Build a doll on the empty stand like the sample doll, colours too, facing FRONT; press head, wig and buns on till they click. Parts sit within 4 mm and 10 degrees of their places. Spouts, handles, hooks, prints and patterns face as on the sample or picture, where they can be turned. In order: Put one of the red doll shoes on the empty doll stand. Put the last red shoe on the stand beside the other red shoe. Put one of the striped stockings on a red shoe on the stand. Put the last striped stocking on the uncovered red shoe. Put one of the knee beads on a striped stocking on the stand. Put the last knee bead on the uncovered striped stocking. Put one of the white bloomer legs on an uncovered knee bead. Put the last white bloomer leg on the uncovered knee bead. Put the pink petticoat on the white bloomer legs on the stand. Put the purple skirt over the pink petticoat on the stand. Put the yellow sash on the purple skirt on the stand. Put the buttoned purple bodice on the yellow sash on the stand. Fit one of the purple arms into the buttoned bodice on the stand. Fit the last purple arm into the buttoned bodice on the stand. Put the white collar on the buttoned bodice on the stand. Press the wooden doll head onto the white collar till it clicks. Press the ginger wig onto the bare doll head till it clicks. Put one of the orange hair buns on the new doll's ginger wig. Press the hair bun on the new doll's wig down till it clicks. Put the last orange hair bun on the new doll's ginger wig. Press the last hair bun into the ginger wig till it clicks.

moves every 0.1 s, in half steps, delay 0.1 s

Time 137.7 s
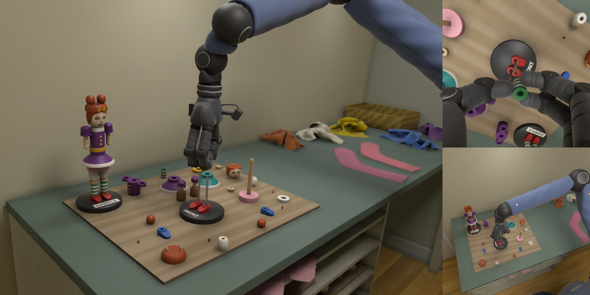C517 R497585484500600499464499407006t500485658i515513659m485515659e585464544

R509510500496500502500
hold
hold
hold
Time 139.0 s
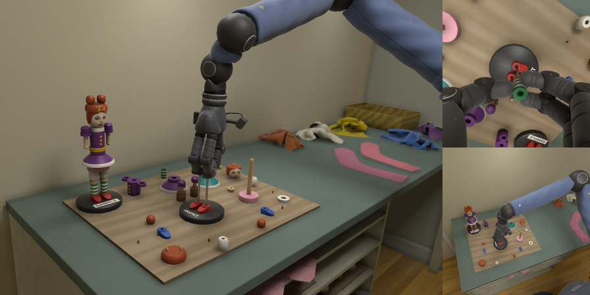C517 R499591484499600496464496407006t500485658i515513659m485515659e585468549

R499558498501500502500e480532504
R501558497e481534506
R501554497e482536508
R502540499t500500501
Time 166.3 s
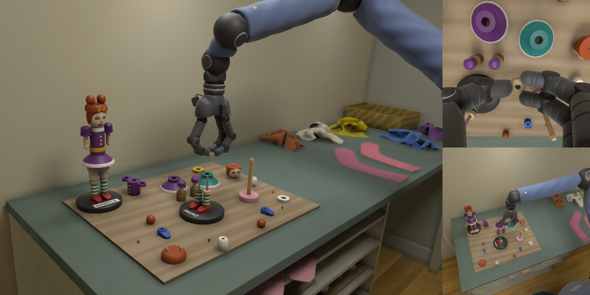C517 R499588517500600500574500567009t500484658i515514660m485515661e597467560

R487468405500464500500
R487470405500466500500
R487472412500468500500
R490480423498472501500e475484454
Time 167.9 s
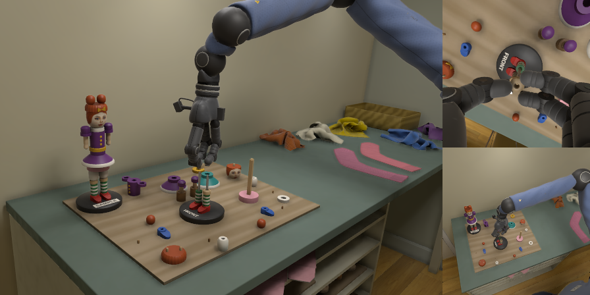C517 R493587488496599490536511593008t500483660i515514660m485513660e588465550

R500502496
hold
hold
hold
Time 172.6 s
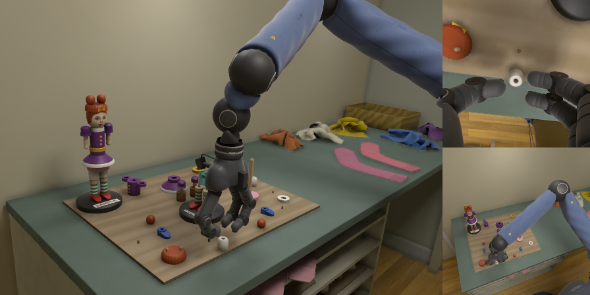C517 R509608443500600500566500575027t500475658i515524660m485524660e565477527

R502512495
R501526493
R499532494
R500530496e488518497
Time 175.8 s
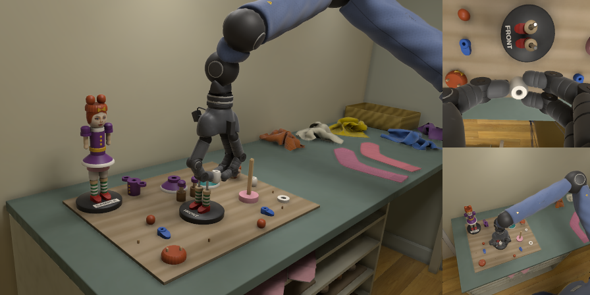C517 R502587472500600499575501566014t500481658i515517660m485518660e581466541

R489482544502506499500
R492496527502506499500
R497502512
hold
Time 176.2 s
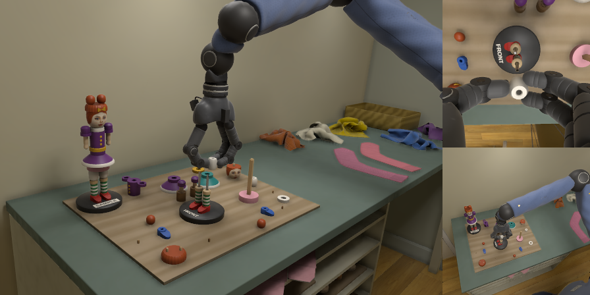C517 R500584481501600499578500563014t500481658i515517660m485518660e585465545

hold
hold
hold
R495506502505500496500
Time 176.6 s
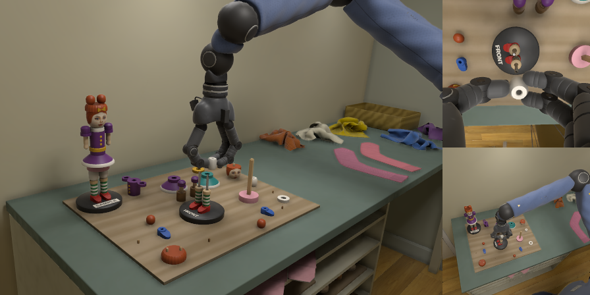C517 R500584481500600500578500563014t500481658i515517660m485518660e585465545

R487514506509500492500
R488518503509500492500
R494516501507500495500t500503500i500496498m500496498
hold
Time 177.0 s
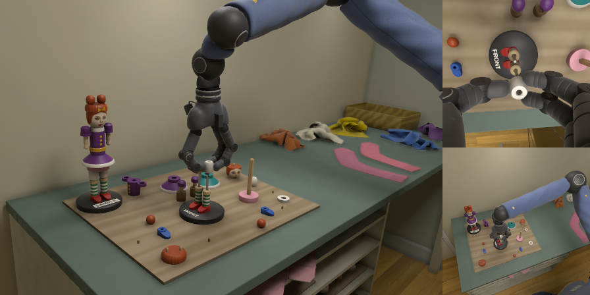C517 R498587482505600505577493563014t500481658i515517660m485518660e581465540

R502502499
hold
hold
hold
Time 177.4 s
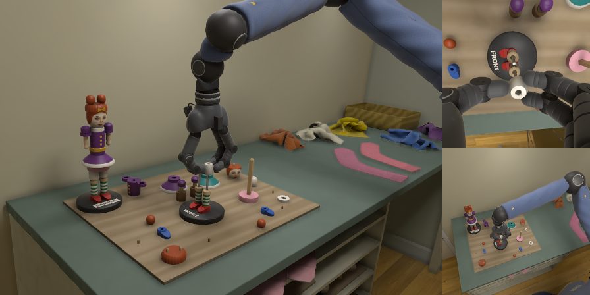C517 R498588483506600505577492563015t500481658i515517660m485518660e580466539

hold
R501500497497500503500
R499504498495500504500
R500510500495500504500
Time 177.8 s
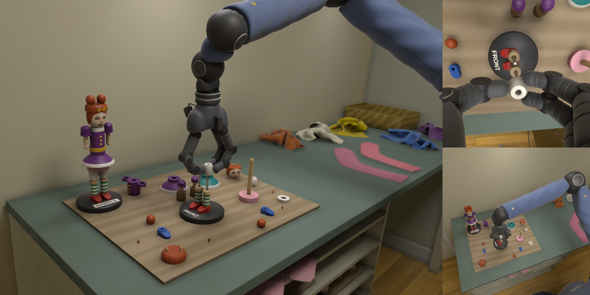C517 R498588483504600504578494563015t500481659i515517660m485518660e580466539

R501516497e497510508
R501530497
R501540497
R501540497
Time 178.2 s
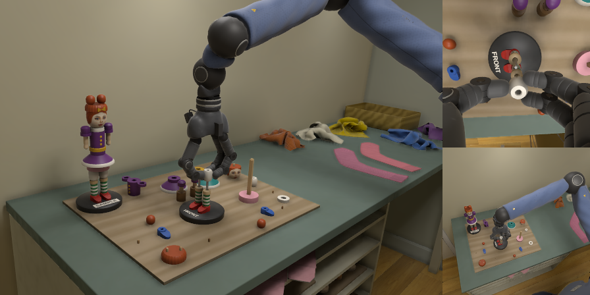C517 R498593483503600503578496563015t500481659i515517660m485518660e580468542

R501528497i500497498m500497498
R501512497t500501499i500499499m500499499
Rt500499500i500501500m500501500
Rt500497500i500502500m500502500
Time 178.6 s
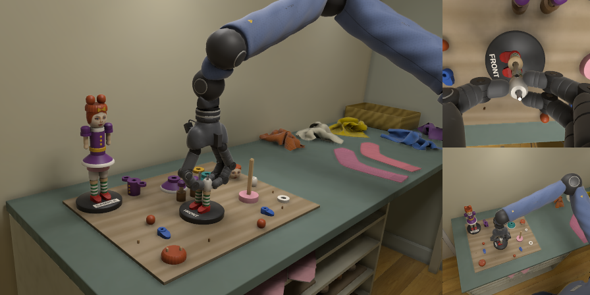C517 R498599483503600502578496563015t500480658i515518660m485518660e578472543

Rt500496500i500504500m500504500
Rt500495500i500505500m500505500
Rt500497500
Ri500503500
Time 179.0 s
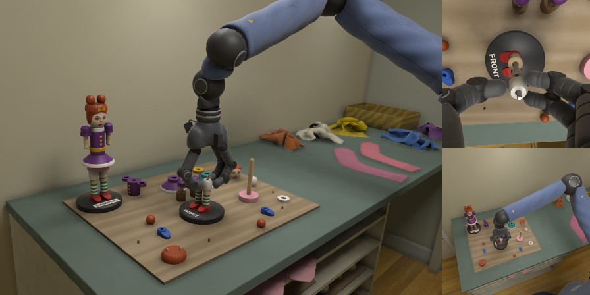C517 R498599483503600502578496563024t500476659i515522660m485522660e578472543

hold
hold
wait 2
R502474499
R502450504
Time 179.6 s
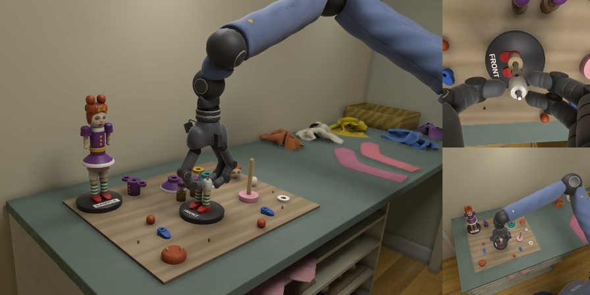C517 R498599483503600502578496563027t500475659i515524660m485524660e578472543

R507434525500498500500
R515442550500496500500
R520468576498496501500e547484543
R523500593498496501500
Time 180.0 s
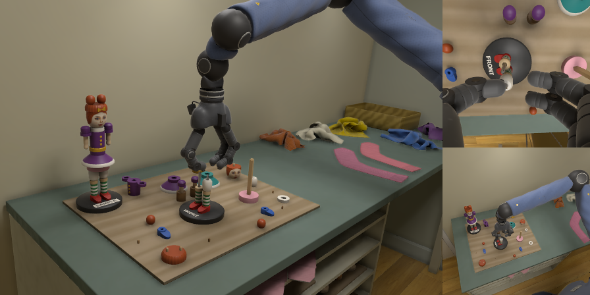C517 R500587490503600502576497564027t500475659i515524660m485524660e584466546

R527520597500496500500
R533526595501494502500
R543526588501494502500
R553528581500496500500e556516563
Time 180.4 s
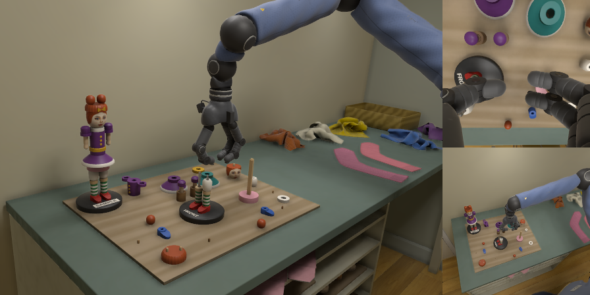C517 R506591511502600501574498567027t500475659i515524660m485524660e595467558

R563530575500496500500e560516561
R569532568500496500500e564518561
R575532561499496503500e569520562
R577532556498496501500
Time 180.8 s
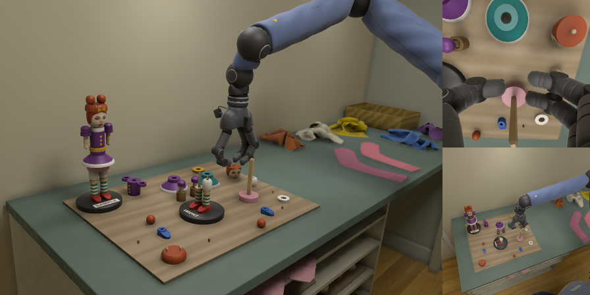C517 R519598526501600501572499569027t500475659i515524660m485524660e608470571

R571532547500496500500e560534557
R561532539500496500500e550556559
R542530525e533552546
R524524516500498500500e518534527
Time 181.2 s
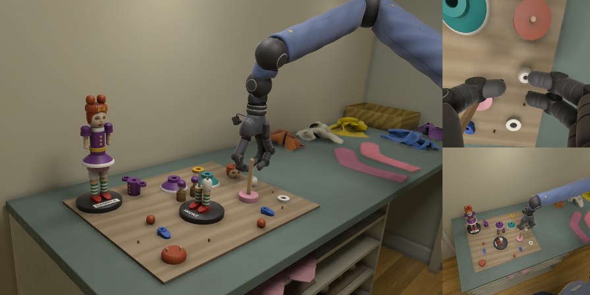C517 R533605536500600500570500571027t500475659i515524660m485524660e621477584

R509512505
R502502499
R501496497
hold
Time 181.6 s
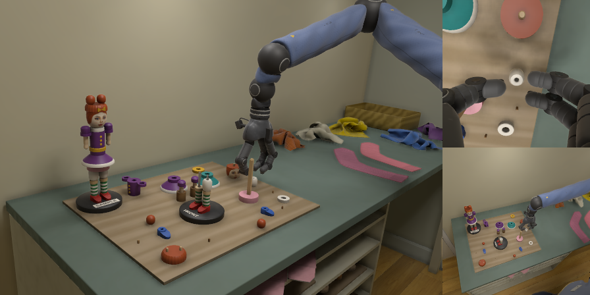C517 R535608538500600500570500572027t500475659i515524660m485524660e624481587

hold
hold
R498512496
R498526495
R500534496
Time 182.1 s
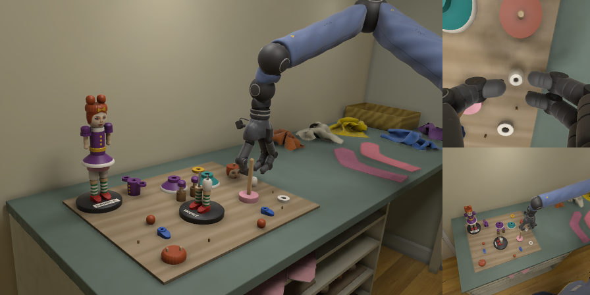C517 R535609538500600500570500572027t500475659i515524660m485524660e624481587

R501530497
R501524497
R501516497
R501508497
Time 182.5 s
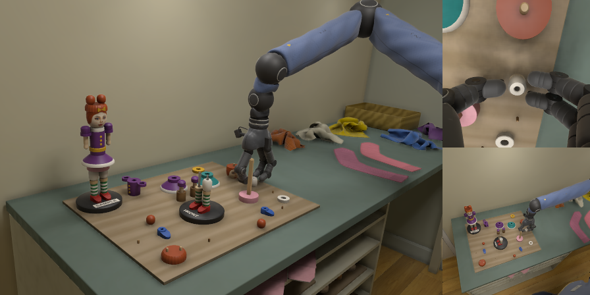C517 R534616538500600500570500572027t500475659i515524660m485524660e621485588

R501502497
hold
Rt500506500i500495500m500495500
hold
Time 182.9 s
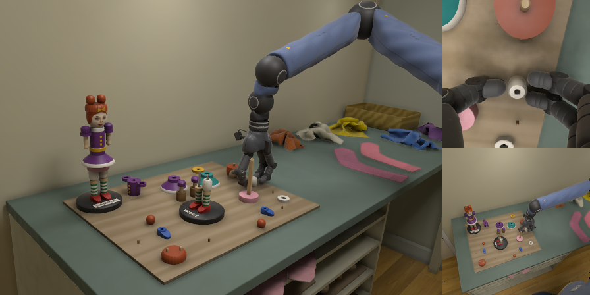C517 R535617538500600500570500572026t500475659i515524660m485524660e621486588

Ri500495500m500495500
Rt500503500i500495500m500495500
Rt500498499i500499499m500499499
Rt500500499i500498499m500499499
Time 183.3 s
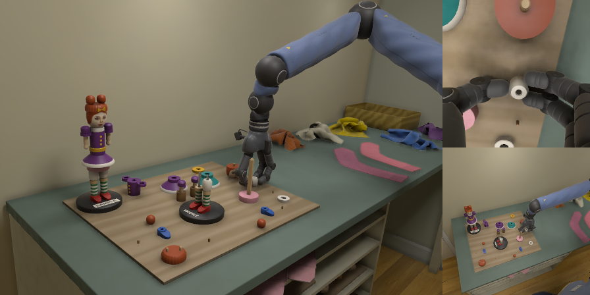C517 R535617538500600500570500572016t500480659i515519661m485518661e621486588

Rt500502498i500498498m500498498
Rt500504498
Rt500505498i500496499m500497499
hold
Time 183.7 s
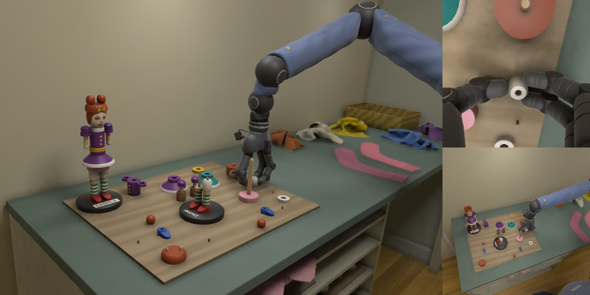C517 R535617538500600500570500572016t500480657i515518660m485518659e621486588

hold
R498482496502498499500i500496498m500496499
R495464493502496499500t500503499
R474450481500492500500e488472481
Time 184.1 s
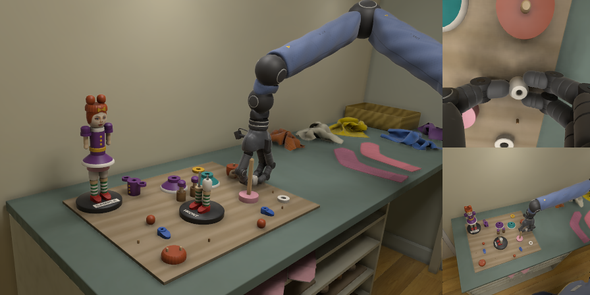C517 R534615537500600500569500572014t500481657i515518660m485518660e621486588

R453446468500488500500e468468468
R434444459500486500500e450470456
R426446452500488500500e442474451
R426448445500488500500
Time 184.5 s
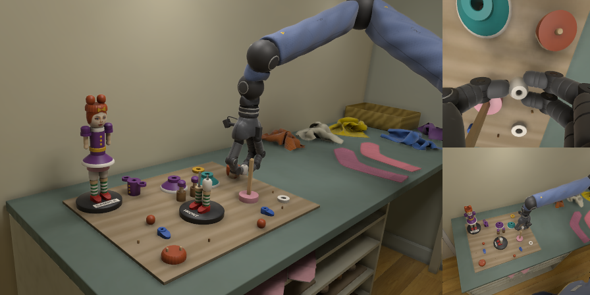C517 R524605531500600500563500578014t500481658i515518660m485517660e615479581

R429448442500486500500
R432452436500484500500
R437452427501484502500
R447454419501484502500e449476437
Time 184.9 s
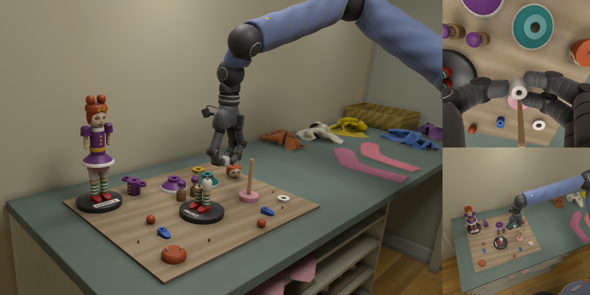C517 R509595519501600500554500584014t500481658i515518660m485517660e602473570

R454456415500484500500e452476436
R462458409500484500500e456478439
R470462406500486500500e457482442
R477470412500488500500e462488449
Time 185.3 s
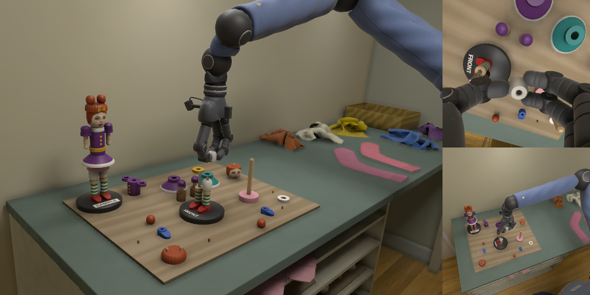C517 R500586501501600500545500589014t500481658i515518660m485517660e592468556

R480478424498490501500e467494455
R485492446498490501500
R491502465500490500500
R496504482
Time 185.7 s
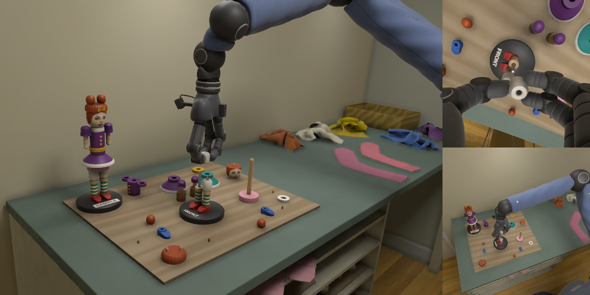C517 R496583487501600500538500593014t500481658i515518660m485517660e586465546

hold
R501498497499500503500
hold
hold
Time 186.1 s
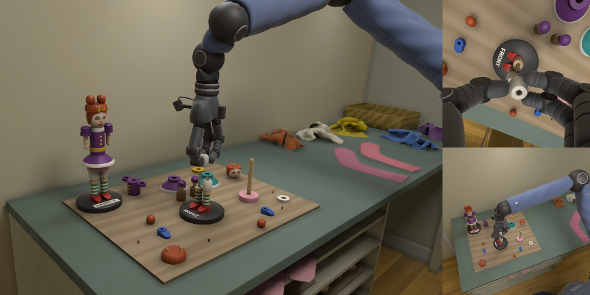C517 R495584486500600500536500593014t500481658i515518660m485517660e584465544

R493506499505500498500
R487516501511500495500
R489520500511500495500
R496516500508500499500
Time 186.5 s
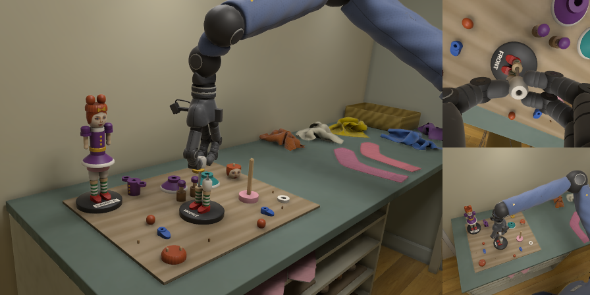C517 R494586487502600504536496593014t500481658i515518660m485517660e582465541

R498506501
hold
hold
hold
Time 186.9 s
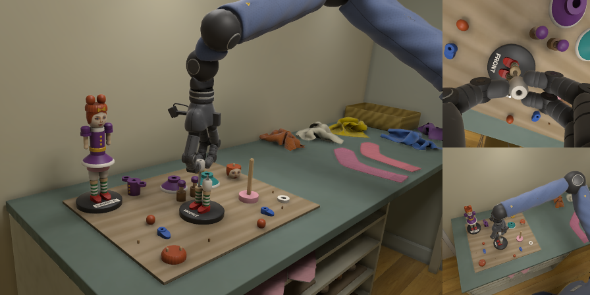C517 R493588487502600506536493593014t500481658i515518660m485517660e580466539

hold
hold
R503500497
R503502497
R501506497
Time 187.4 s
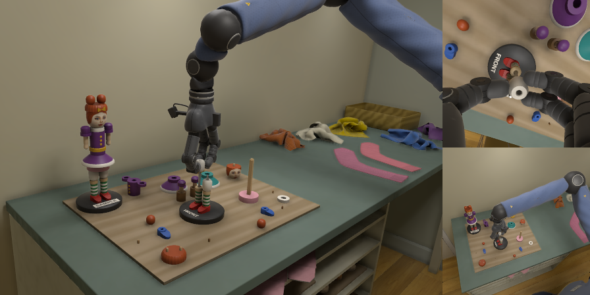C517 R493588487502600506536493593014t500481658i515518660m485517660e580466539

R501510497
R501516497
R501522497
R501530497t500502500i500495497m500496498
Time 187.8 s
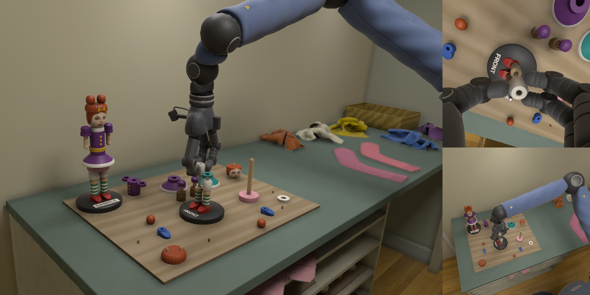C517 R493591487502600506536493593014t500481658i515518660m485517660e579467539

R501536497
R501532497
R501522497i500496498m500497498
R501508497t500501500i500499500m500499500
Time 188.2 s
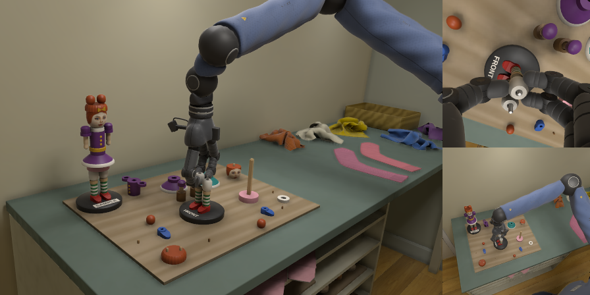C517 R493598487502600506536493593015t500481658i515518660m485517660e576471540

Rt500499500i500501500m500501500
R501498497t500498500i500503500m500502500
Rt500496500i500504500m500504500
Rt500496500i500504500m500505500
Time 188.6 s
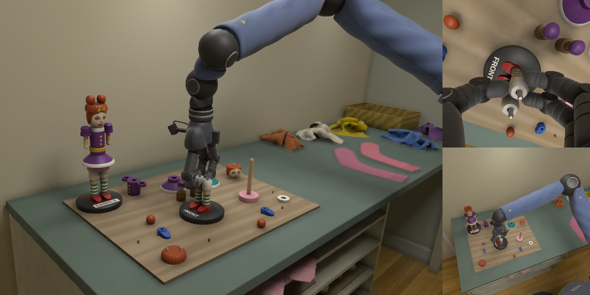C517 R493599487502600506536493593017t500479658i515519660m485518660e576472540

Ri500504500
Ri500502500
hold
hold
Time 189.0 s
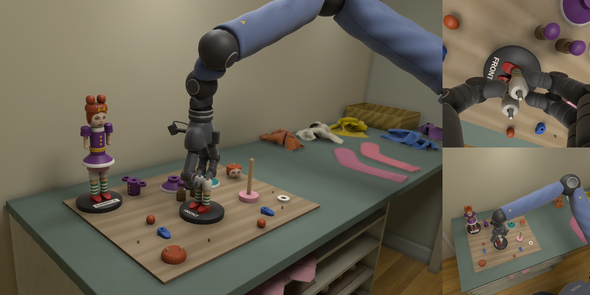C517 R493599487502600506536493593025t500475658i515523660m485523660e576472540

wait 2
Rt500497503i500503502m500503502
Rt500487512i500517513m500517513
Rt500460521i500541520m500541520
Rt500445517i500552516m500552516
Rt500451507i500546506m500546506
Rt500471499
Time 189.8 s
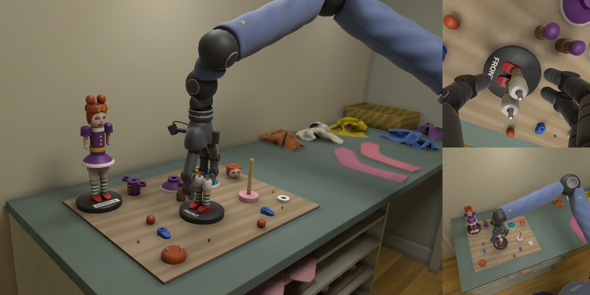C517 R493599487502600506536493593096t500441679i515559680m485559680e576472540

Rt500485496i500516497m500517497
Rt500493498
Rm500505499
R501494497
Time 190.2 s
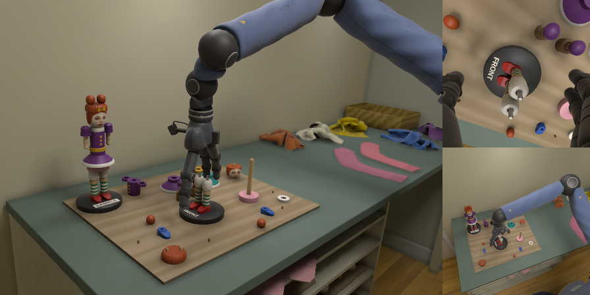C517 R493599487502600506536493593153t500410677i515588678m485589678e576472540

R501476497i500501500
R501454497t500504500i500495500m500495500
R507438501t500512500i500487500m500488500
R516434506m500488500
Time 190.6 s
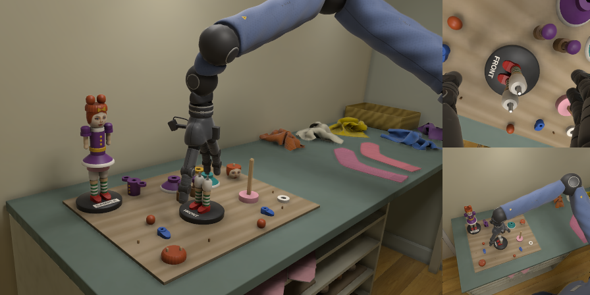C517 R493595487502600506536494593153t500409677i515589678m485589678e578470540

R526438515499498498500t500510500i500489500m500489500e535464511
R536446522497498499500t500508500i500489500m500489500
R545458528498498501500t500507500i500488500m500489500
R549466531498498501500t500506500i500489500m500489500
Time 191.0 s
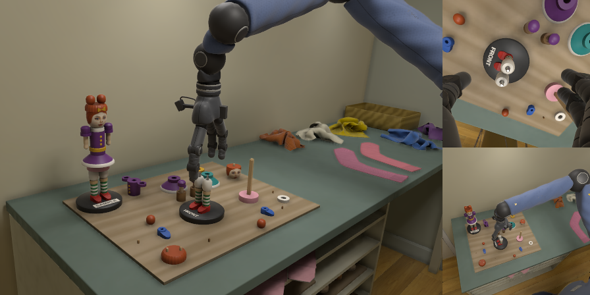C517 R498583490502600505535494593129t500423677i515574678m485574678e585462543

R551472532498496501500t500506500i500489500m500489500
R552476534t500507500i500488500m500489500
R555482535497498499500t500508500i500488500m500489500
R557488536497498499500t500509499i500488500m500489500
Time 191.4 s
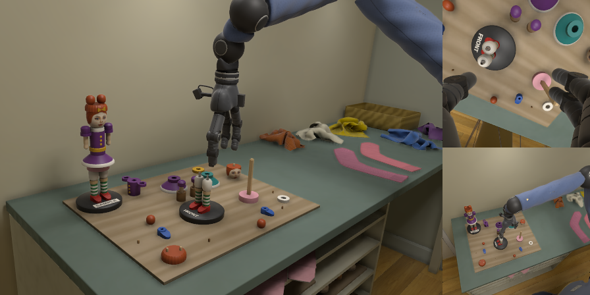C517 R508577497501600504533496594107t500431677i515560678m485561678e597459552

R557494536497498499500t500509500i500489500m500489500e553500547
R557500536497498499500t500509500i500495500m500490500e552502545
R556506534497498499500t500509500i500495500m500495500e551508546
R554510533498498501500t500509500m500496500e548514545
